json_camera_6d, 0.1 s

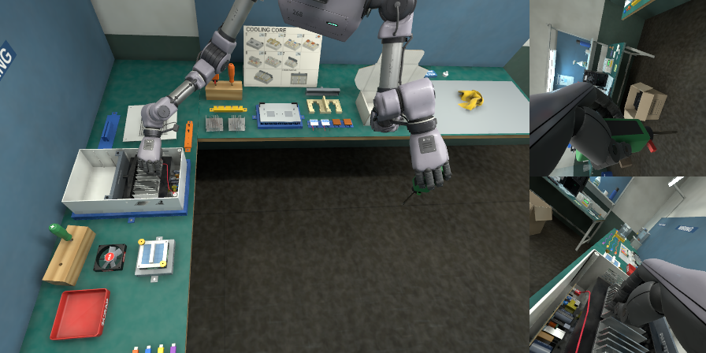R -417 -17 1095, -12 75 65, 5 66 -75, 0, tips 12 49 121, 21 49 125, 5 52 126, -11 50 122, -29 52 109. L 435 0 766, 50 55 67, 17 -82 54, 35, tips 14 -22 124, 23 -72 126, 5 -72 125, -13 -72 121, -32 -68 109. Base. Camera 1067, 8 -54 -84
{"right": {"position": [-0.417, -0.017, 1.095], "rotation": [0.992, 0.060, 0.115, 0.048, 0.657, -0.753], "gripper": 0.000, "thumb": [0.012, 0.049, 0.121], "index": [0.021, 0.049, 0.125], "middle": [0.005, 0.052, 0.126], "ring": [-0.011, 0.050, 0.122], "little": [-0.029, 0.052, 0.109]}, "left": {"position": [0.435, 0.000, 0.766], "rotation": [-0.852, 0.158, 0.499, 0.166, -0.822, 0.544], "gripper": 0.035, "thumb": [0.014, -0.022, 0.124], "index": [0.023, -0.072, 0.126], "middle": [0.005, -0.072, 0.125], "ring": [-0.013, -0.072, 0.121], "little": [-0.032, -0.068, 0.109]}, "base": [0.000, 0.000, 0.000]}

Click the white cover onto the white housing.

{"right": {"position": [-0.416, -0.020, 1.090], "rotation": [0.991, 0.060, 0.116, 0.048, 0.657, -0.753], "gripper": 0.000, "thumb": [0.018, 0.074, 0.105], "index": [0.019, 0.032, 0.116], "middle": [0.005, 0.042, 0.120], "ring": [-0.011, 0.051, 0.122], "little": [-0.029, 0.052, 0.109]}, "left": {"position": [0.435, -0.001, 0.765], "rotation": [-0.851, 0.159, 0.500, 0.166, -0.822, 0.544], "gripper": 0.020, "thumb": [0.021, -0.074, 0.096], "index": [0.020, -0.041, 0.115], "middle": [0.005, -0.055, 0.120], "ring": [-0.012, -0.065, 0.120], "little": [-0.034, -0.065, 0.109]}, "base": [0.000, 0.000, 0.000]}
